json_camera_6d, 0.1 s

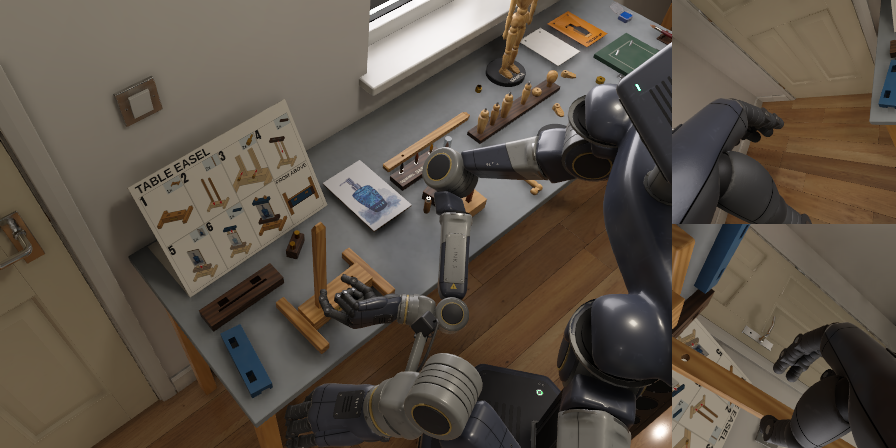R 0 132 1276, -68 -58 45, -73 55 -41, 42, tips 15 18 124, 24 75 126, 6 75 125, -10 40 66, -22 40 59. L 6 274 845, 0 60 80, 98 17 -13, 96, tips 15 12 123, 21 -106 124, 4 -106 125, -13 -107 122, -28 -104 102. Base. Camera 1268, 0 -60 -80
{"right": {"position": [0.000, 0.132, 1.276], "rotation": [0.011, 0.603, 0.797, -0.730, 0.550, -0.406], "gripper": 0.042, "thumb": [0.015, 0.018, 0.124], "index": [0.024, 0.075, 0.126], "middle": [0.006, 0.075, 0.125], "ring": [-0.010, 0.040, 0.066], "little": [-0.022, 0.040, 0.059]}, "left": {"position": [0.006, 0.274, 0.845], "rotation": [0.215, -0.783, 0.584, 0.977, 0.169, -0.132], "gripper": 0.096, "thumb": [0.015, 0.012, 0.123], "index": [0.021, -0.106, 0.124], "middle": [0.004, -0.106, 0.125], "ring": [-0.013, -0.107, 0.122], "little": [-0.028, -0.104, 0.102]}, "base": [0.000, 0.000, 0.000]}

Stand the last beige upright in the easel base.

{"right": {"position": [0.002, 0.134, 1.274], "rotation": [0.009, 0.603, 0.798, -0.731, 0.549, -0.406], "gripper": 0.041, "thumb": [0.015, 0.018, 0.124], "index": [0.023, 0.075, 0.126], "middle": [0.006, 0.075, 0.125], "ring": [-0.010, 0.040, 0.066], "little": [-0.021, 0.039, 0.060]}, "left": {"position": [0.006, 0.273, 0.846], "rotation": [0.214, -0.782, 0.585, 0.977, 0.170, -0.131], "gripper": 0.096, "thumb": [0.015, 0.012, 0.123], "index": [0.021, -0.106, 0.124], "middle": [0.004, -0.106, 0.125], "ring": [-0.013, -0.107, 0.122], "little": [-0.028, -0.104, 0.102]}, "base": [0.000, 0.000, 0.000]}
